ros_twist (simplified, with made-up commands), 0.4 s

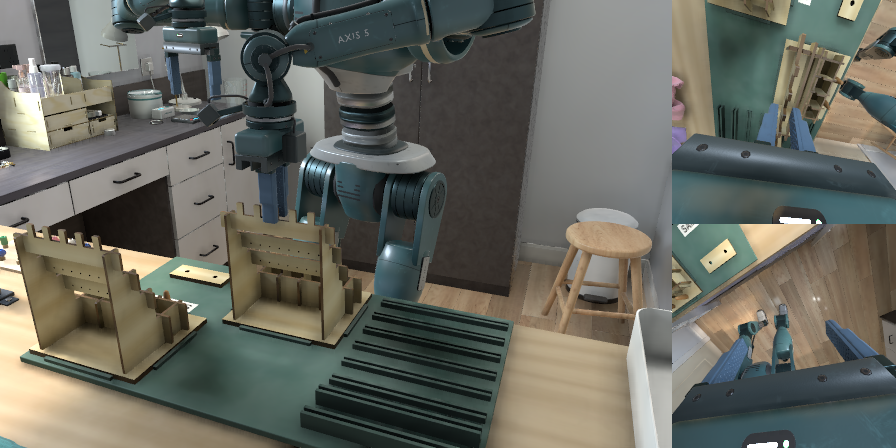R 298 -198 312, 1 0 -100, 0 -100 0, 110. L 502 205 208, 0 0 -100, -96 -26 0, 18. Base. Camera 1035 727 487, -73 -57 -38, -61 79 -1

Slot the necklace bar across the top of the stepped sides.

right_twist: {linear: {x: 0.000, y: 0.000, z: 0.000}, angular: {x: 0.00, y: 0.00, z: 0.00}}
right_gripper: {position: 0.110}
left_twist: {linear: {x: -0.038, y: -0.011, z: 0.151}, angular: {x: 0.00, y: 0.00, z: 0.00}}
left_gripper: {position: 0.018}
cmd_vel: {linear: {x: 0.000, y: 0.000}, angular: {z: 0.000}}
